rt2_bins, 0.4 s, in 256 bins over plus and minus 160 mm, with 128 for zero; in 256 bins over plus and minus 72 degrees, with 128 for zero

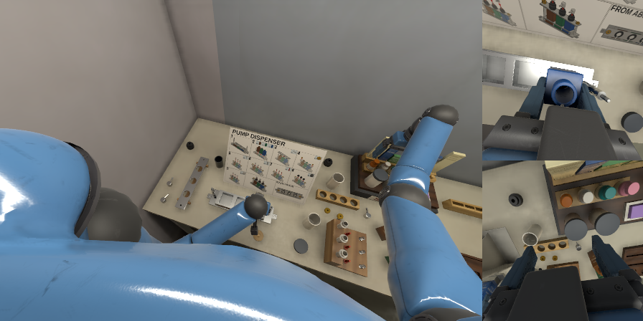R 664 -425 1058, 0 0 -100, 0 -100 0, 94. L 361 33 906, 34 0 -94, 0 -100 0, 53. Base. Head 18 58. Camera 95 21 1688, 50 16 -85, 31 -95 0

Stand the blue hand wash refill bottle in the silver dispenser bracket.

0 128 128 128 128 128 128 0 128 128 128 128 128 128 70 128 128 128 128 128
